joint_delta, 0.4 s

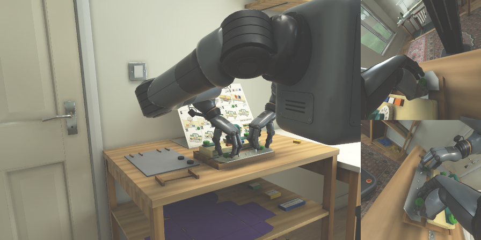R joints 68 56 -78 95 113 -51 -55, 555 -86 49, 0 -1 -100, -7 100 -1, 29, tips 17 24 123, 26 69 125, 6 70 124, -13 40 66. L joints 55 42 -55 88 104 -88 -85, 513 81 50, 1 1 -100, 71 71 1, 29, tips 17 -23 123, 26 -69 124, 6 -69 124, -13 -40 67. Torso joints 677. Base. Camera -395 467 356, 96 -23 -18, -24 -97 -4

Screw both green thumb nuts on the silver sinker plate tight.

R534318542246554141039501t500500500i500500500m500500500r500500500 L383637519716335801982499t500501500i500500500m500501500r500500500 T499 B500500500
